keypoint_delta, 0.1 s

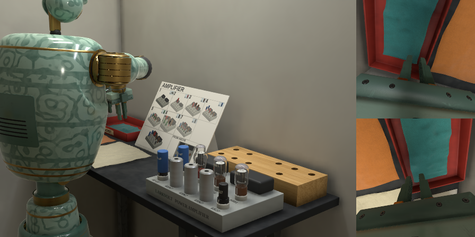R -253 525 2180, 9 99 7, 78 -11 62, 17. L -336 526 2298, 10 99 6, -77 12 -63, 17. Base. Camera 624, 0 24 97, 100 0 0

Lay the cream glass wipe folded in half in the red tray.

R502500493476502481521496517 L503500494476502481521496517 B500500500
